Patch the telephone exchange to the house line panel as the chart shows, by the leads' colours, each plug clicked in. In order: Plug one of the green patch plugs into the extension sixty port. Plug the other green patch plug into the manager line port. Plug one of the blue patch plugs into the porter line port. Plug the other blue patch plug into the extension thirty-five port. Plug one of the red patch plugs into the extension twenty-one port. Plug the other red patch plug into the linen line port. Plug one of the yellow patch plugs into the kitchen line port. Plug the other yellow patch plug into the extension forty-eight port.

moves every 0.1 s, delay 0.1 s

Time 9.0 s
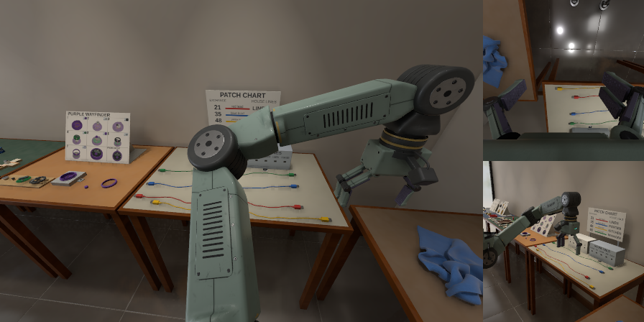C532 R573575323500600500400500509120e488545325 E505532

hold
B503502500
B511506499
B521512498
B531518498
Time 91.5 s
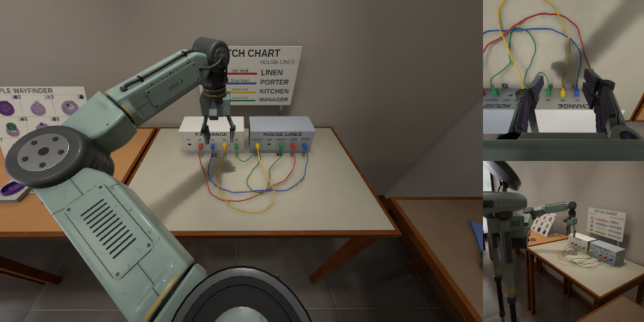C545 R481592370500600500400500500070e430551299 E500545

hold
hold
hold
hold
hold
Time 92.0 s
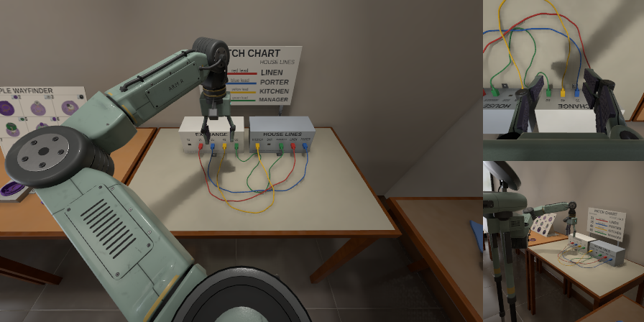C545 R481592370500600500400500500070e430551299 E500545

done
